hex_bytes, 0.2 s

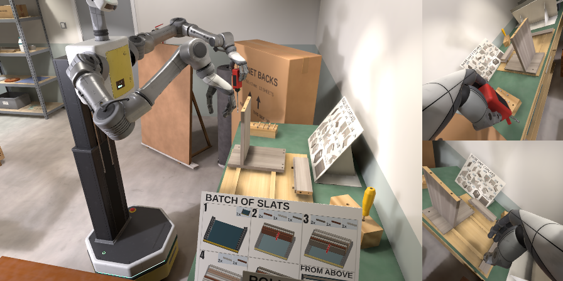R 14 402 1030, -16 99 4, 99 17 -4, 32, tips 15 26 135, 25 75 135, 6 75 136, -11 75 132. L 136 465 1697, -1 100 -3, -69 2 72, 35, tips 14 -24 134, 22 -76 136, 6 -76 135, -12 -69 131. Base. Camera 1509, -1 45 89, 100 3 0

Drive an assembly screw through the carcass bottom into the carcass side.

7CF83E81E80F8097FFAF88008008008008008008008008008008008007FB7BB8167EF8057FFCE480080C8008008008008008008008008008008107F67FE
